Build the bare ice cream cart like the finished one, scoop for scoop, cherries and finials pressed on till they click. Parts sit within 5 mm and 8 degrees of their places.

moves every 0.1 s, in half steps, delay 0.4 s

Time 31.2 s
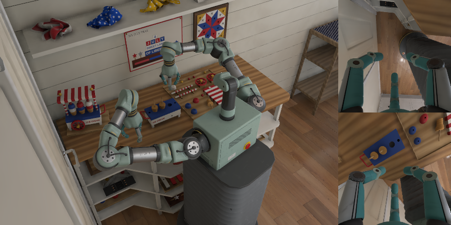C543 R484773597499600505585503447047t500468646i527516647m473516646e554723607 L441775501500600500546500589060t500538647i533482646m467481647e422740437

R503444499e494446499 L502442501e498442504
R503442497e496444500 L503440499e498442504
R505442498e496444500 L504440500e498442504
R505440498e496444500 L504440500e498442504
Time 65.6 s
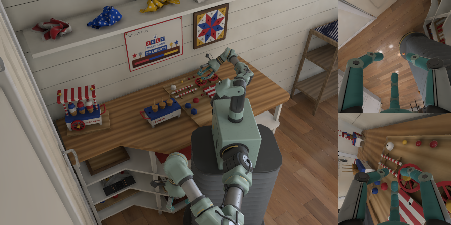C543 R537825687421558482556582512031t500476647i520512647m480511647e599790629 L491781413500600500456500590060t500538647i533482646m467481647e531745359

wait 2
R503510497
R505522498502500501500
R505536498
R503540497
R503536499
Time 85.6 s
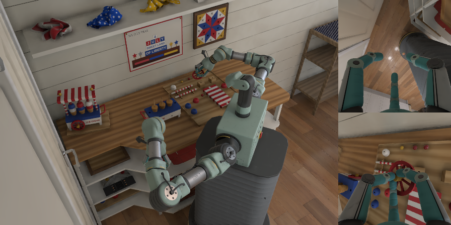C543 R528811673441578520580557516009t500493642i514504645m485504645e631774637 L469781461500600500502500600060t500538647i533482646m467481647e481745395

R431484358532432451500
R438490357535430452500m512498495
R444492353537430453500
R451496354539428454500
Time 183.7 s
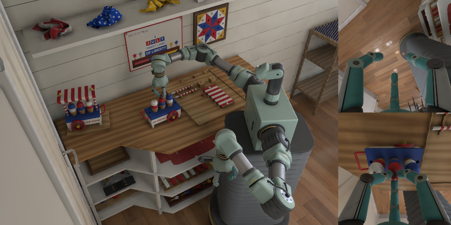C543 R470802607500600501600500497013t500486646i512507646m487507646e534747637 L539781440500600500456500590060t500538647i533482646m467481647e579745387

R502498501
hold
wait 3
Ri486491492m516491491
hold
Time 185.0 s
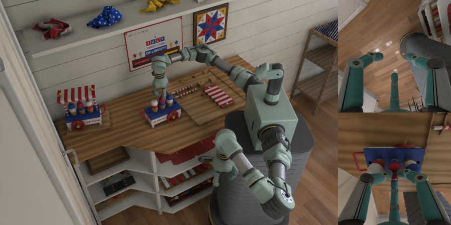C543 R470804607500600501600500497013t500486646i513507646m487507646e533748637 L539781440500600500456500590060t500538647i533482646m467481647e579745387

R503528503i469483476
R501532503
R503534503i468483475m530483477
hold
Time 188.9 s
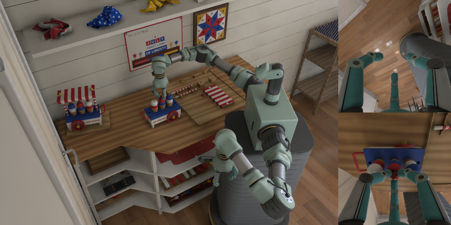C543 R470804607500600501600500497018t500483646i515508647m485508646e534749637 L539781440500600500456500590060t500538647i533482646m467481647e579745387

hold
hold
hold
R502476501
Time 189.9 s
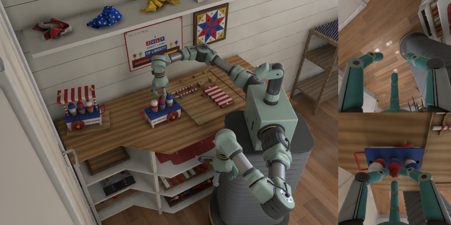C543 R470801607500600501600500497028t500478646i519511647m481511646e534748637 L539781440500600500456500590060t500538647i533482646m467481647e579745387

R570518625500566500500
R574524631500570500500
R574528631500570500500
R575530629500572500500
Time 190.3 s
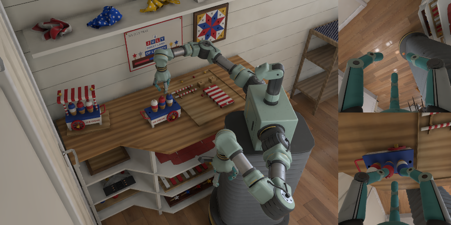C543 R474797616500600501598500481030t500477646i520511647m480512646e538745641 L539781440500600500456500590060t500538647i533482646m467481647e579745387

R575534629500572500500
R575536629500572500500
R575538629500570500500
R573538628500570500500
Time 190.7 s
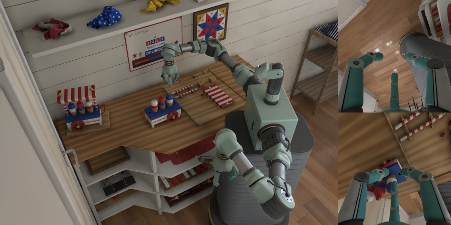C543 R485801636500600500585500447031t500477646i520512647m480512646e551749653 L539781440500600500456500590060t500538647i533482646m467481647e579745387

R574540627500570500500
R572542626500572500500
R572544626500572500500
R572548626500570500500
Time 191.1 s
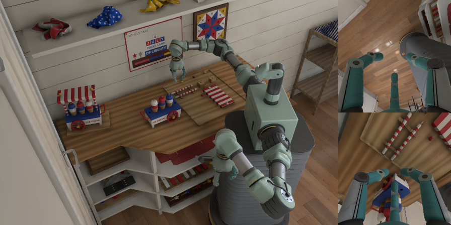C543 R496806655500600500559500419031t500477646i520512647m480512646e564756662 L539781440500600500456500590060t500538647i533482646m467481647e579745387

R572550626501570498500
R571554623503570499500
R570556620503570499500
R569562618502570501500
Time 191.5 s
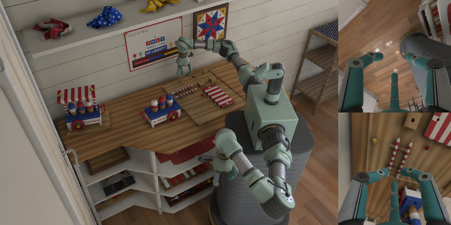C543 R507813675500600499525499403031t500477646i520512647m480512646e575762667 L539781441500600500456500590060t500538647i533482646m467481647e579745387

R565566612502568501500
R557570597500564500500
R546568576500556500500
R531558552502542501500
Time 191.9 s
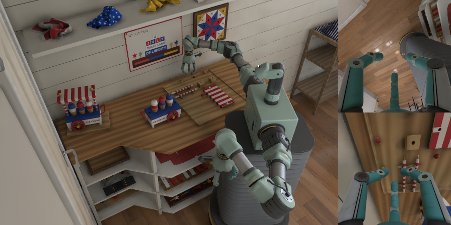C543 R517822694500600499488500401031t500477646i520512647m480512646e583766669 L539781441500600500456500590060t500538647i533482646m467481647e579745387

R520546529502530501500
R509528513502518501500
hold
hold
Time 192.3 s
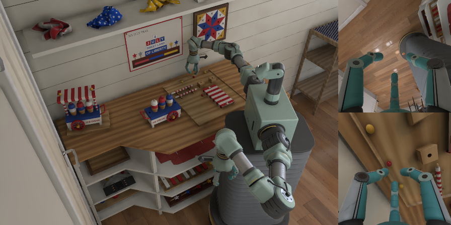C543 R525833709500600499456499410031t500477646i520512647m480512646e584769670 L539781441500600500456500590060t500538647i533482646m467481647e579745387

hold
hold
hold
hold
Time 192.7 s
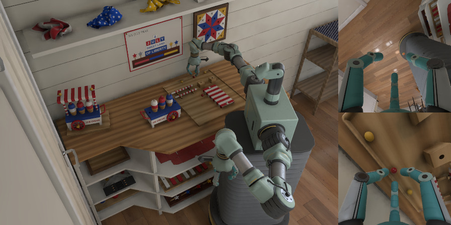C543 R527838712500600500447500415031t500477646i520512647m480512646e583770670 L539781441500600500456500590060t500538647i533482646m467481647e579745387

R502496496
R503496495
hold
hold
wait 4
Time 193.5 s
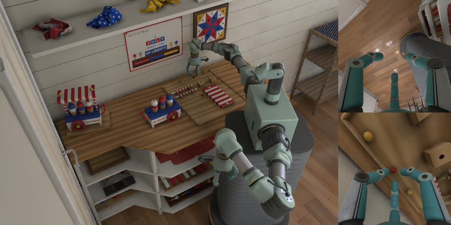C543 R527838711500600500447500415031t500477646i520512647m480512646e583770670 L539781441500600500456500590060t500538647i533482646m467481647e579745387

hold
R501506498
R500516500
R500528500
R502534501
R503532499
R503524499
R503514499
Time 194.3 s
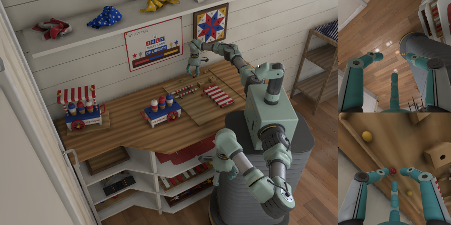C543 R527840711500600500447500415031t500477646i520512647m480512646e583770670 L539781441500600500456500590060t500538647i533482646m467481647e579745387

hold
hold
Rt500504500i496498500m503498500
R501496498t500511500i490494500m509494500
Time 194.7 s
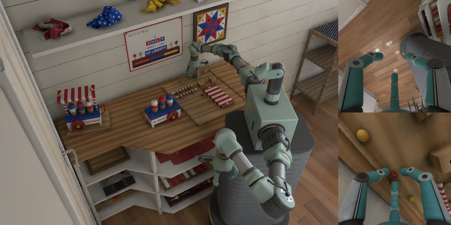C543 R527845711500600500447500415031t500477646i520512647m480512646e582772669 L539781441500600500456500590060t500538647i533482646m467481647e579745387

Rt500511500i490494500m510494500
Rt500501500i497498499m502499500
Rt500504497i493496495m507496496
Rt500510494i487493491m513493492
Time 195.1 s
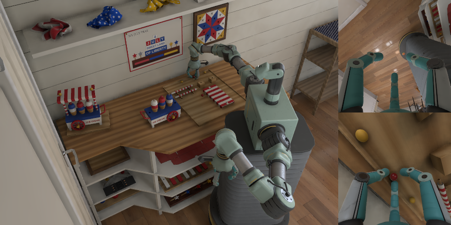C543 R527846712500600500447500415027t500479646i518511647m481511646e581772669 L539781441500600500456500590060t500538647i533482646m467481647e579745387

Rt500513494i485492491m515491491
Ri487493493
hold
Ri488492493
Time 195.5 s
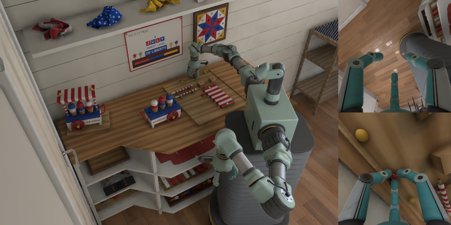C543 R527846712500600500447500415014t500485646i512507646m486508646e581772669 L539781441500600500456500590060t500538647i533482646m467481647e579745387

hold
Rm514491491
hold
R502492496
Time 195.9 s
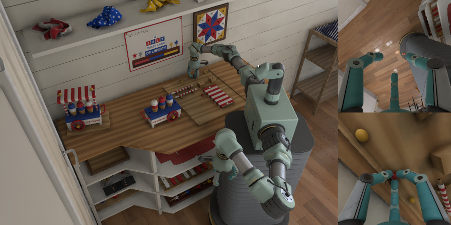C543 R527846712500600500447500415012t500486646i511507645m487508646e581772669 L539781441500600500456500590060t500538647i533482646m467481647e579745387

R502474496
R500450496501498498500m513490492
R492422483501494498500
R481400465500490500500
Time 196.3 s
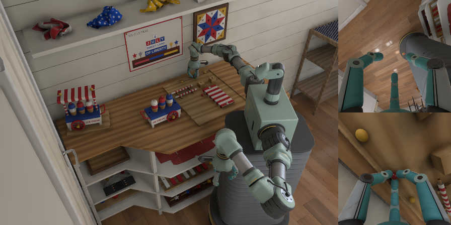C543 R527846712500600500447500415012t500486646i511506645m487508645e581772669 L539781441500600500456500590060t500538647i533482646m467481647e579745387

R466394440500488500500
R455396420500486500500
R443406403500486500500
R439414395500484500500e475470493 Le497500501
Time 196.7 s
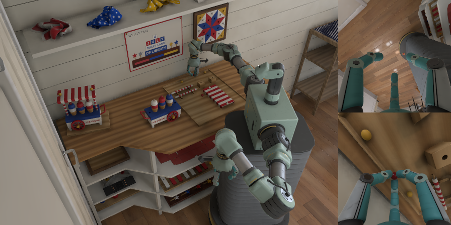C543 R526839710500600500448500414012t500486646i511506645m487507645e582771669 L539781441500600500456500590060t500538647i533482646m467481647e579745387

R435424388500484500500
R434430386500484500500
R434434381500484500500t500512494i488493494m513490492
R432440380500486500500
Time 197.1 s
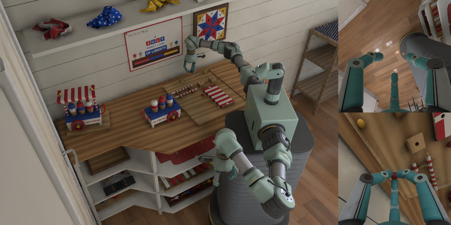C543 R519824699500600500455500411012t500486646i511506645m487507645e583767670 L539781441500600500456500590060t500538647i533482646m467481647e579745387

R431442378500484500500
R430448380500484500500
R429450377500484500500
R429454377500484500500
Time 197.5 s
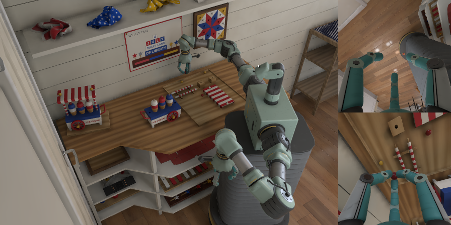C543 R508813682500600500462500407012t500486646i511506645m487507645e578763668 L539781441500600500456500590060t500538647i533482646m467481647e579745387

R428456374500484500500
R427458376500484500500
R427460376500486500500
R427464376497486501500
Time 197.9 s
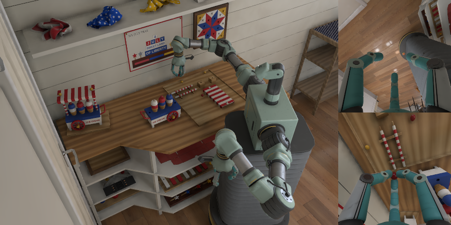C543 R497806664500600501470501405012t500486646i511506646m487507645e568758664 L539781441500600500456500590060t500538647i533482646m467481647e579745387

R428466374497486501500
R428470374499484502500
R428472374500484500500i489493494m512489492
R426476373500484500500
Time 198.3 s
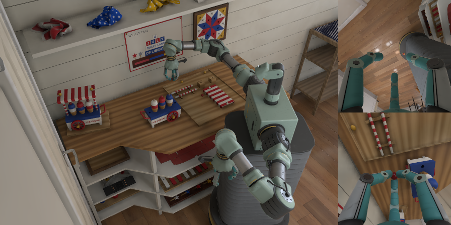C543 R485800645501600501478501402012t500486646i511506646m487507645e556753657 L539781440500600500456500590060t500538647i533482646m467481647e579745387

R426480373500484500500
R429488377500484500500
R437496389499486502500
R447506405499488502500
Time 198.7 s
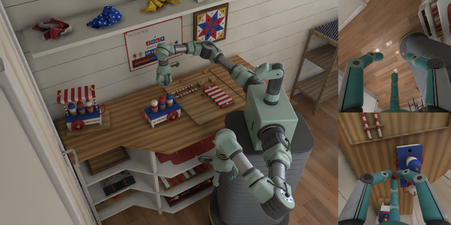C543 R474795626501600500486500401012t500486646i511506646m487507645e542749647 L539781440500600500456500590060t500538647i533482646m467481647e579745387

R463514432499492502500
R476520456499494502500t500512493i490492494m513490492
R488516479
hold
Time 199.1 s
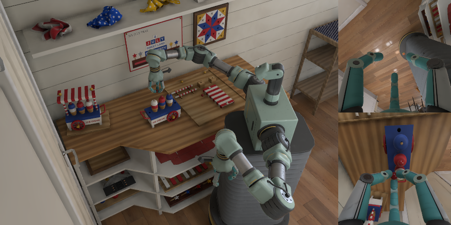C543 R463794607501600500494500400012t500486646i511506646m486506645e530747632 L539781440500600500456500590060t500538647i533482646m467481647e579745387

hold
hold
hold
hold
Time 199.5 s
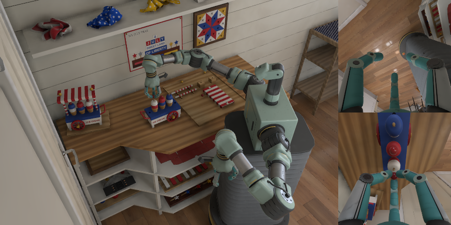C543 R458797600500600500497500400012t500485645i511506646m486506645e524748624 L539781440500600500456500590060t500538647i533482646m467481647e579745387

hold
R504498502
R505498504
hold
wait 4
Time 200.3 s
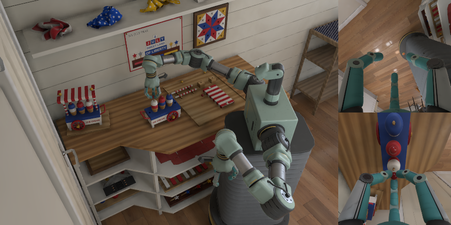C543 R458797600500600500497500400012t500486645i511506646m486506645e524749624 L539781440500600500456500590060t500538647i533482646m467481647e579745387

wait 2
R504508502
R504518502
R503524503
R501522503
R502518501t499513494i491492494
R503516499
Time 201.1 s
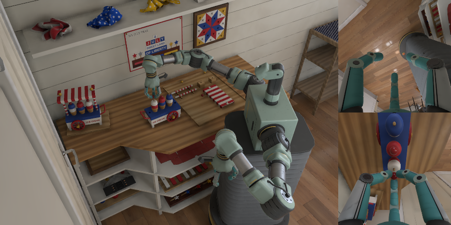C543 R458798600500600500497500400012t500486645i511506646m486506645e524749624 L539781440500600500456500590060t500538647i533482646m467481647e579745387

R504514500
R504512502
R504508502
hold
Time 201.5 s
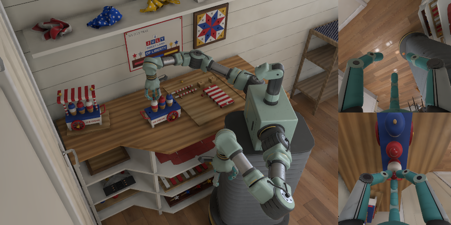C543 R458801601500600500497500400012t500485646i511506646m486506645e524751625 L539781440500600500456500590060t500538647i533482646m467481647e579745387

hold
hold
hold
hold
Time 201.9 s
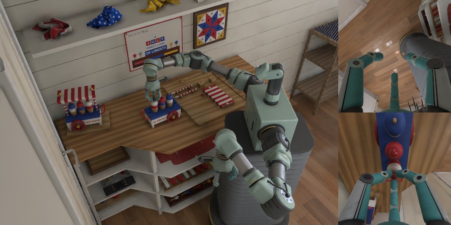C543 R458803601500600500497500400012t500485646i511505646m487506645e524752626 L539781440500600500456500590060t500538647i533482646m467481647e579745387

R502504501t499520488i482488487m521486485
R502510501t499526483i475484480m528482477
R502516501t499526483i475484480
R502522501t499525483
R504526502501500498500t499525484
R503530503
R501534503t500523486i471484476m529484477
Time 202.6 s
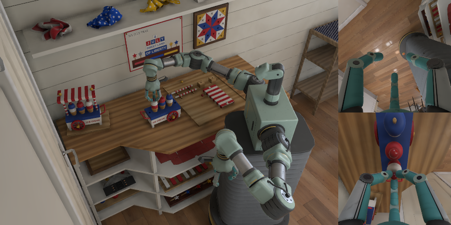C543 R458804601500600500497500400010t500486645i511505645m487506645e524753626 L539781440500600500456500590060t500538647i533482646m467481647e579745387

R500538504
hold
R502538505
hold
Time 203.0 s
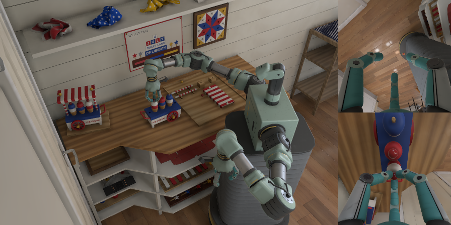C543 R459804600499600500497500400010t500487644i510505645m487507645e524753626 L539781440500600500456500590060t500538647i533482646m467481647e579745387

hold
hold
R502522505t500519489i477487483m525486483
R502510505t500517492i481489487m522488487
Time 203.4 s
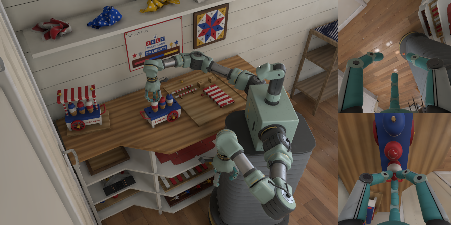C543 R458805600499600500497500400011t500487645i510506644m487507644e524754626 L539781440500600500456500590060t500538647i533482646m467481647e579745387

R502500505t500514493i483490490m519489489
R503490503t500513494i485491491m517490491
R504488502t500512494i486492492m516491491
R504486502t500512495i487493493m515492492
Rt500511495i488494494m514492493
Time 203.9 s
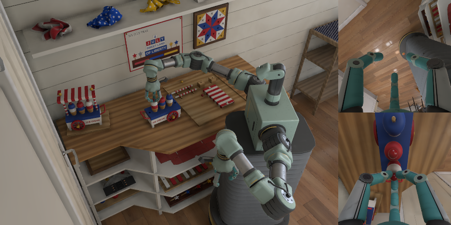C543 R458804600500600500497500400011t500486645i510506644m487508645e524754625 L539781440500600500456500590060t500538647i533482646m467481647e578745387

Rm513493493
Rt500510495i488494493
Rt500507496i492495495m509494495
Rt500502500i496497498m505496498
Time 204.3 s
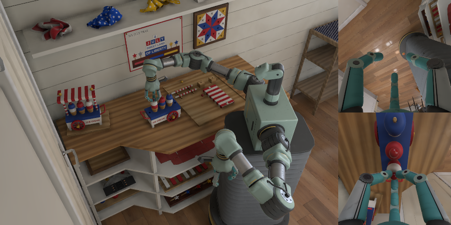C543 R458804601501600500497500400011t500485646i510505645m487508645e524752625 L538781440500600500456500590060t500538647i533482646m467481647e579745387

Rt500499501i499500500m502499499
Ri499500500
hold
hold
